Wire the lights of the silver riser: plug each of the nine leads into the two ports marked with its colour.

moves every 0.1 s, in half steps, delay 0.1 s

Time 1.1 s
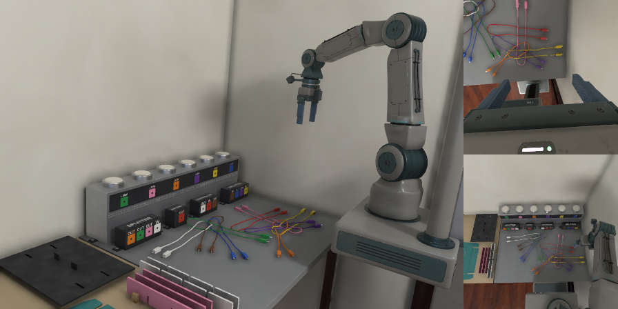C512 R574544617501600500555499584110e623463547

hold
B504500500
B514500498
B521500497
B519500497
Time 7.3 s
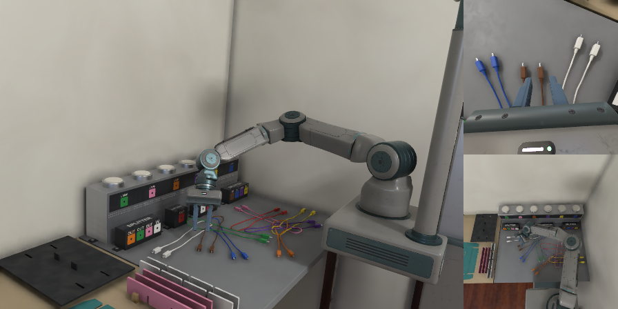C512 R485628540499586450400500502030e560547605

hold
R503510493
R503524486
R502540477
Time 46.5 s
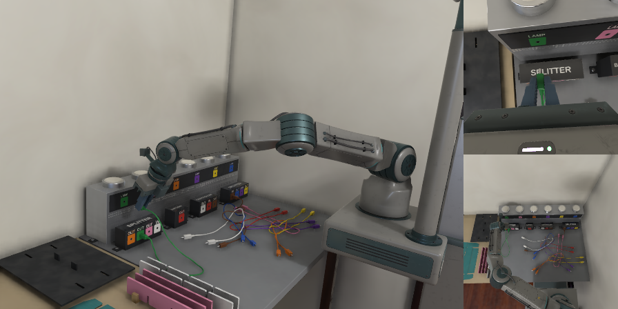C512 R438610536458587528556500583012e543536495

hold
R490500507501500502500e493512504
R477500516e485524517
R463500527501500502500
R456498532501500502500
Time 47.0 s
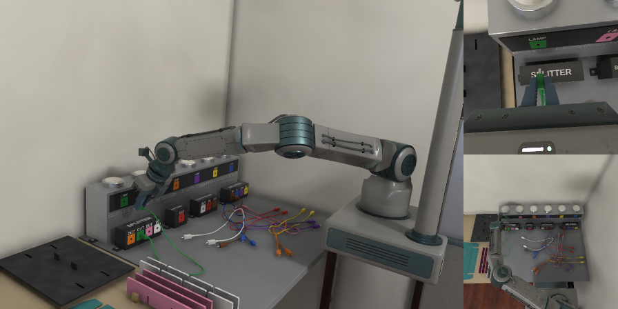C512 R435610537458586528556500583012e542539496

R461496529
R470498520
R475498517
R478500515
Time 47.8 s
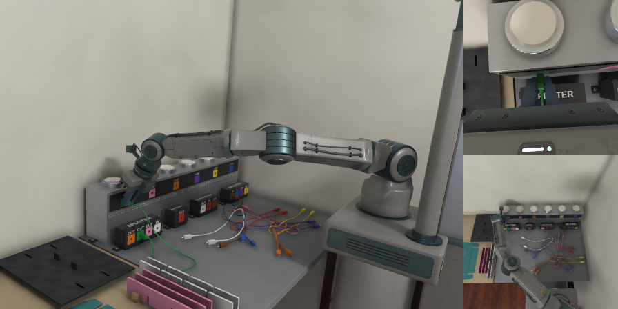C512 R425610544458587528556500583012e535547511

R488498511
hold
R490498510
R496498505
R503498501
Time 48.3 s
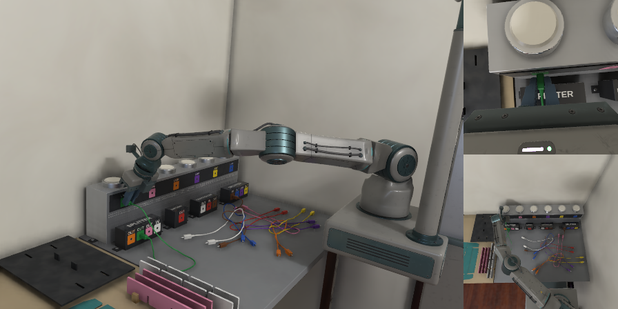C512 R425610544459587528555500583012e535547512

R506498501
R506498501501502502518
R504496499
hold
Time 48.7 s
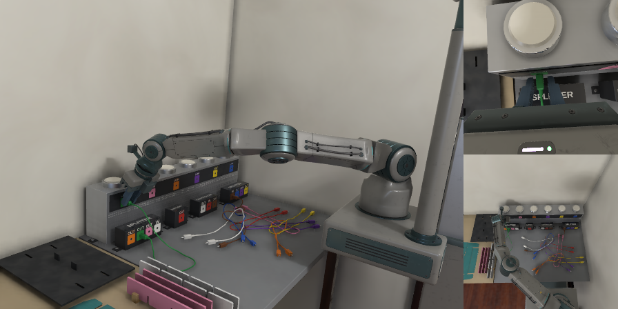C512 R426610545457586528556500583030e535545509

hold
R501500497500498500500
R505492497
R511480495
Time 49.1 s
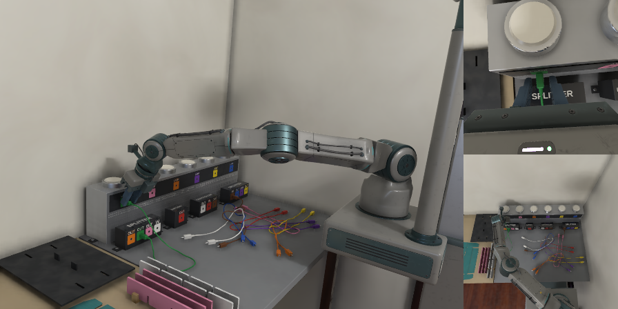C512 R426610544457586528555500583030e536545509

R525472490500496500500
R544472490500488500500
R568492493500474500500e541418450
R583514504500462500500e542400476
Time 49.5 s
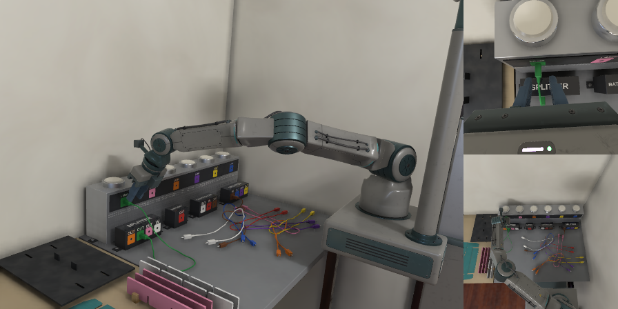C512 R432605542455586525550500587030e540537502

R584532521500452500500e528382541
R576540533502446499500e513384602
R571538537502442499500
R571532537502440499500
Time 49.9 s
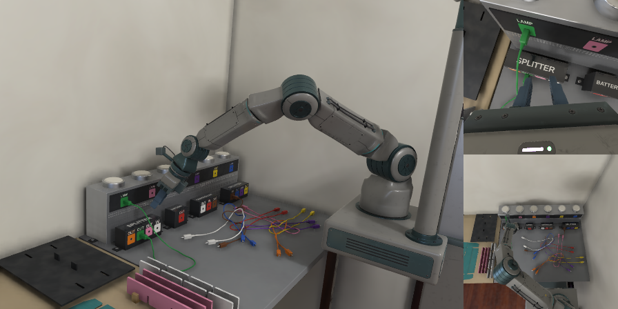C512 R449612546449586508517500599030e546514509

R577528532502438499500
R585528529501436497500
R583534523501440497500
R574544517500446500500e508502591
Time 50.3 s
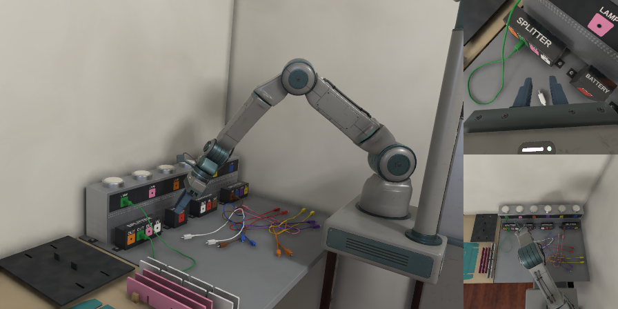C512 R466618553452586487473499596030e549501541

R557546512500458500500
R537538509500474500500
R519522504500486500500
hold
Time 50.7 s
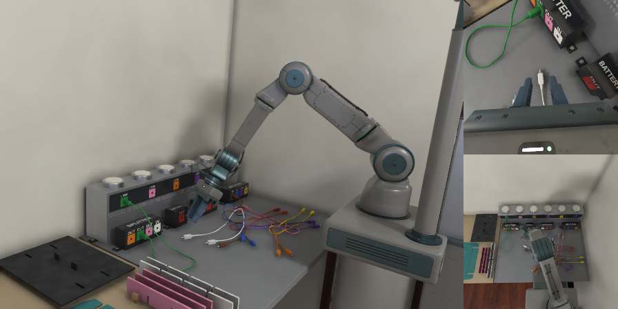C512 R477626555456586475449499586030e550502555

hold
R500502500
R498514497
R493526497499502498500
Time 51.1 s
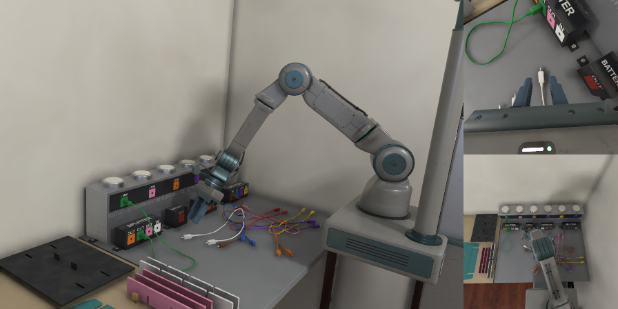C512 R477627555457586474448499586030e550503556

R489542495
R488554493500504500500
R491552494
R493540497
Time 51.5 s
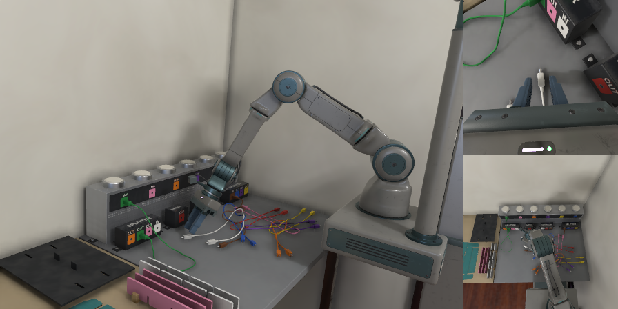C512 R475637553457587475450500587030e546509558

R496524498
R499512498500500500470
R500504500
hold
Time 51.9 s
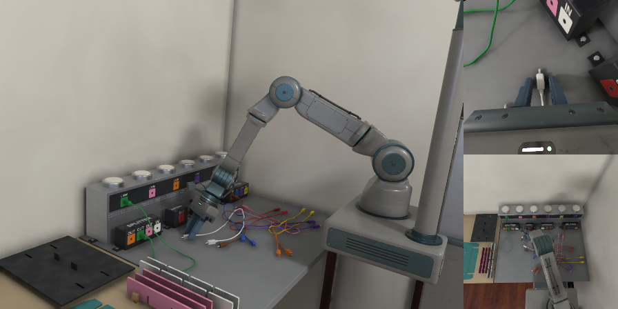C512 R474641553457586475450500587014e544514560

hold
R498502501
R498494501
R500482500500502500500
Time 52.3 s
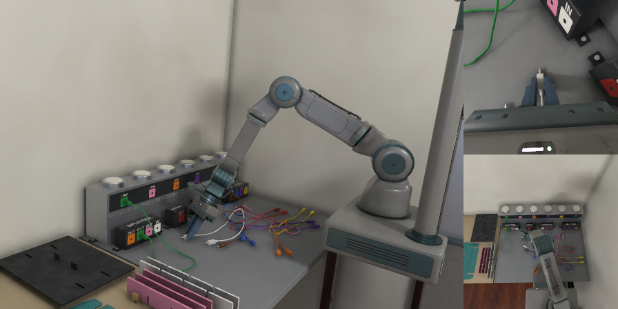C512 R474641553457587475450500587012e544514560

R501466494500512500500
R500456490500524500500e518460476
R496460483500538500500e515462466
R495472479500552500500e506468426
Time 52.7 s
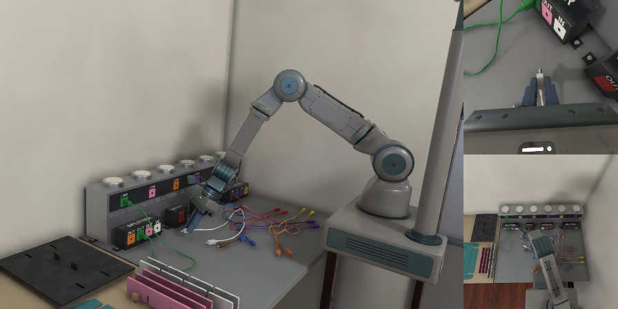C512 R474634552454586480461500592012e547508558

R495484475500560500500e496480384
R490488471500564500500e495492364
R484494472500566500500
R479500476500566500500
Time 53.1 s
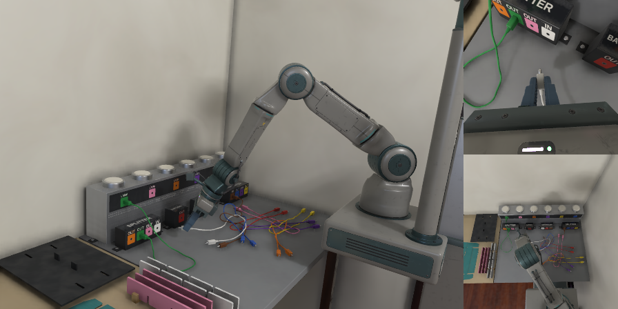C512 R472630546450587501504500600012e547504538

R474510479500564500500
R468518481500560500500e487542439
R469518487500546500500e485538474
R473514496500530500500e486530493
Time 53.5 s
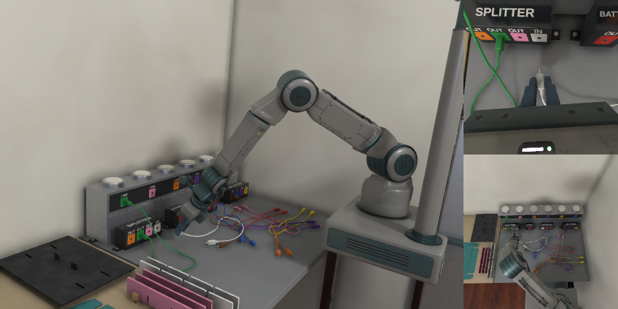C512 R467633542456587523546500589013e545510518

R487508499498514501500e492518498
Re497506499
R500500500500500500500
hold
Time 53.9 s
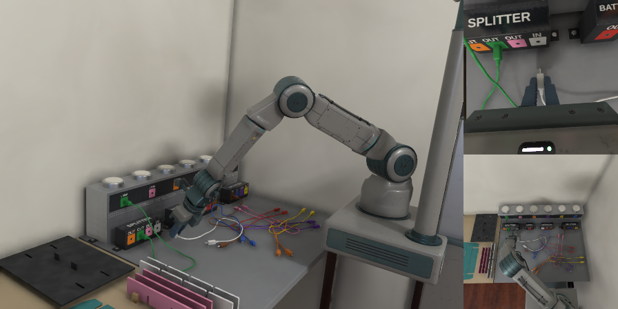C512 R464634542458586527554500584012e543514517

hold
hold
hold
hold
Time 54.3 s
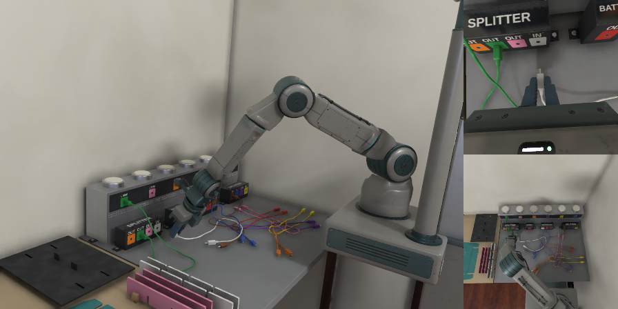C512 R464634542458587527555500584012e543514518

hold
hold
hold
R488498508
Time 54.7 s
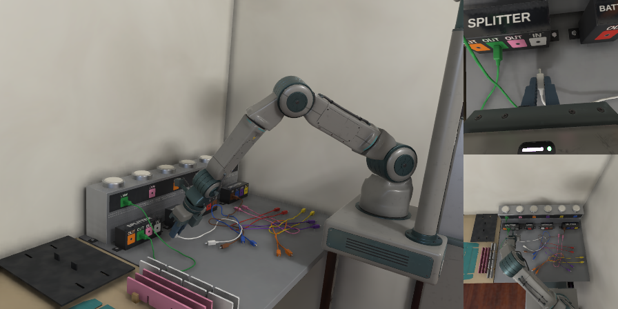C512 R464634542458587527555500584012e543514518

R476498518501502502500
R463500527
R460500530
R463500527e485520534
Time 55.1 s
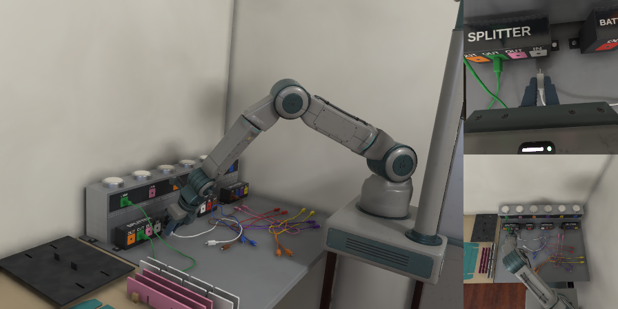C512 R458634546458586528555500583012e541516522

R469498521
R475500517
R478500515
R481498515
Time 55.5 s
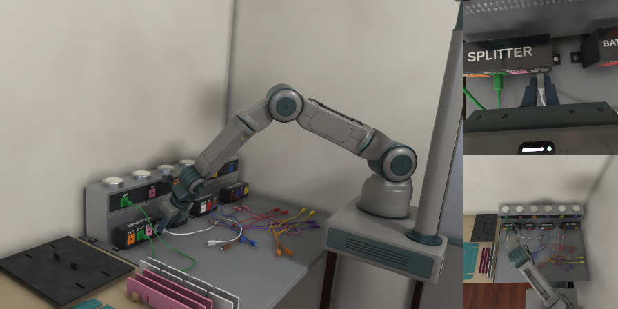C512 R453634550458587528555500583012e539520529

R480498513
R481498515501500504500
hold
hold
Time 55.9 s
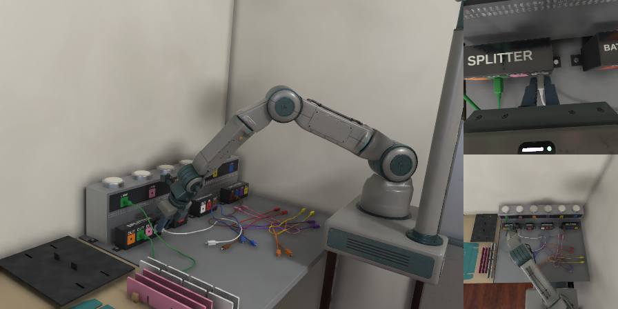C512 R452634550459587527555500584012e538521532

R494498506
R504498502
R504498502
R504498502503502501518
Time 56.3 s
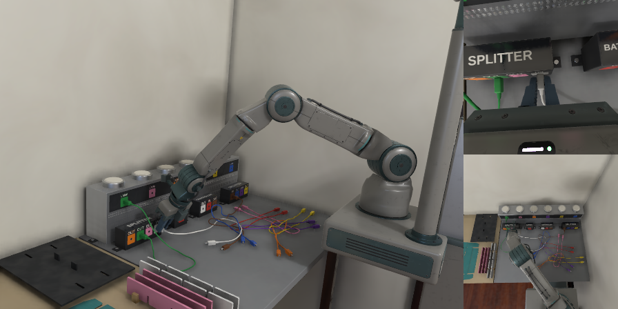C512 R452634550457586527555501584012e538520531

R504498502
R504498502
hold
R501498497
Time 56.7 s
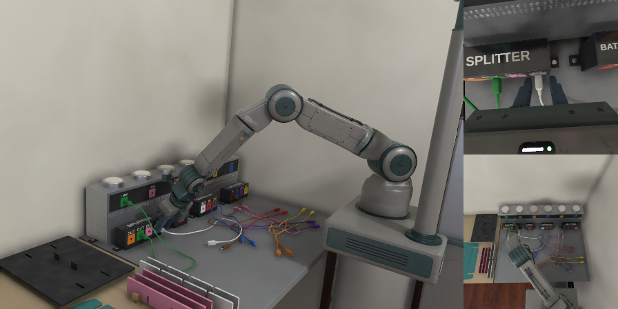C512 R452634551458586528556500583030e538520530

R504492495
R507482493500498500500
R519466489500496500500
R534454486500492500500
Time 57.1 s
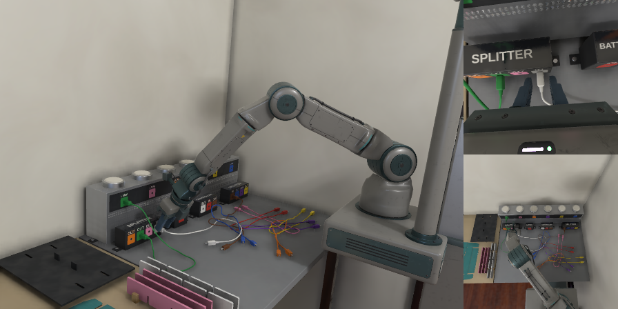C512 R453631549458586528555500584030e539518529

R551446487500482500500
R564446491500470500500
R570452496500458500500
R573462501500450500500
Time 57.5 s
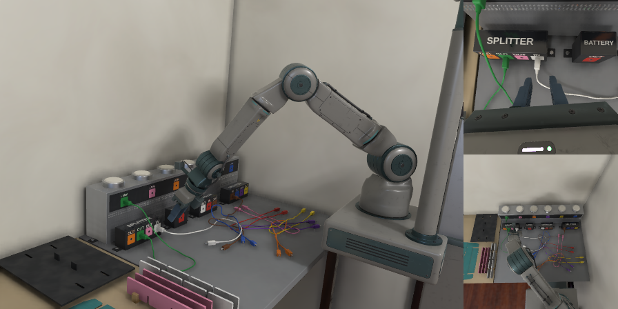C512 R464620547453586521540500592030e547504528

R575478504500444500500e542446537
R580494504501442497500e534460540
R583510502502442499500e522476529
R584524499500444500500e508490519
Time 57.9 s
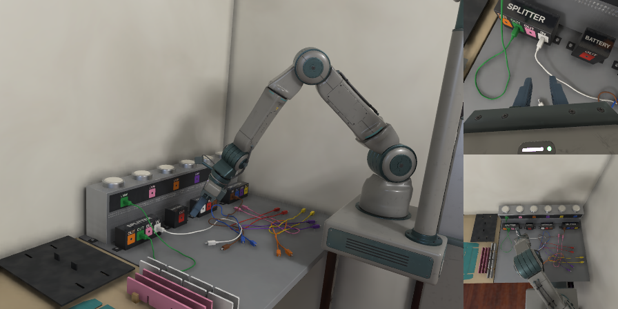C512 R481617547450586501501500600030e556492534

R577538499500450500500e492506513
R565544500501458497500e482518510
R543538500501470497500e481520508
R526526499500482500500e486516507
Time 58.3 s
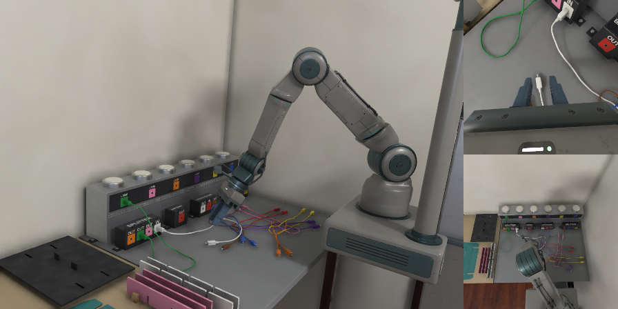C512 R496624547453587483467500594030e556493536

R512514499e492510503
R503504501500498500500
R500500500
hold
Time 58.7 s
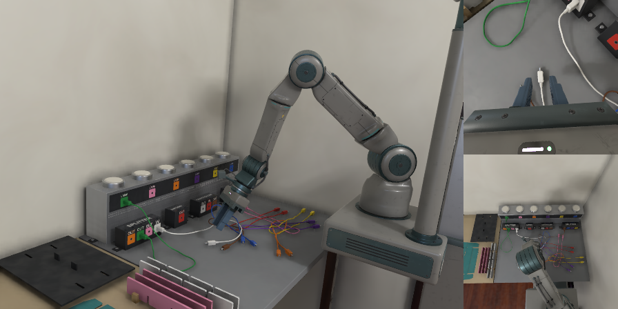C512 R498627547454586481461500592030e554495537

R500502500
R497512499
R493526497
R488544493500502500500
R487552492
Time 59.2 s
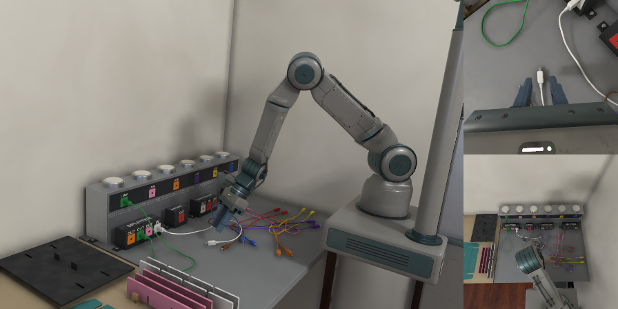C512 R498629546454587481462500592030e552497537

R490550492
R492538496
R497524499
R498514501500500500470
